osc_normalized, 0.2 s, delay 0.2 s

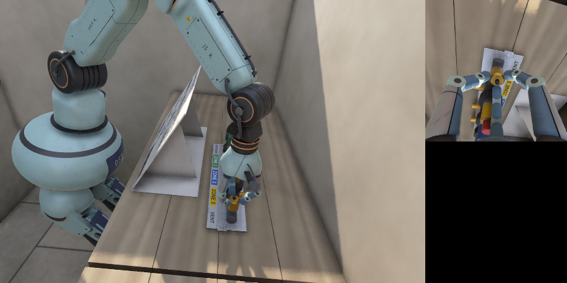R 444 -260 80, 0 0 -100, -95 31 0, 27, tips 0 -20 146, 20 13 147, -17 12 146. Base. Camera 370 -713 521, 1 85 -53, 100 4 8

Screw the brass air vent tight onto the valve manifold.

[0.000, 0.002, 0.040, 0.000, 0.001, 0.389, 0.51, 0.000, -0.009, 0.000, 0.000, 0.000, 0.000, -0.014, 0.004, 0.000, 0.000, 0.000, 0.000]
